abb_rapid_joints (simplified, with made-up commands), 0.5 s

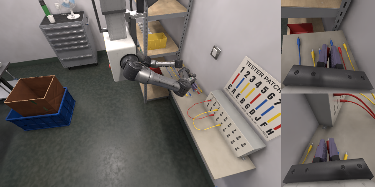R joints 63 19 -94 76 19 -112 -53, 596 -210 102, 35 -81 -47, -92 -39 0, 11. L joints 31 -3 -29 71 -50 -101 -95, 603 192 100, 33 82 -48, 93 -37 0, 11. Torso joints 454. Base. Camera -64 -863 1004, 15 62 -77, 96 -26 -3
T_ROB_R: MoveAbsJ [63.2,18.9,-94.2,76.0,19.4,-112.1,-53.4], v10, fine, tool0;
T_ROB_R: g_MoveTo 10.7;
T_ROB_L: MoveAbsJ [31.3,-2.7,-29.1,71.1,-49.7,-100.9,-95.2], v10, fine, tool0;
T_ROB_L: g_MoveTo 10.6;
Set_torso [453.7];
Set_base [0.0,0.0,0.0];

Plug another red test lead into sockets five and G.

T_ROB_R: MoveAbsJ [69.0,34.3,-103.2,104.6,10.0,-99.7,-62.3], v300, fine, tool0;
T_ROB_R: g_MoveTo 0.0;
T_ROB_L: MoveAbsJ [23.2,-0.7,-39.3,94.0,-49.1,-100.6,-109.3], v300, fine, tool0;
T_ROB_L: g_MoveTo 0.0;
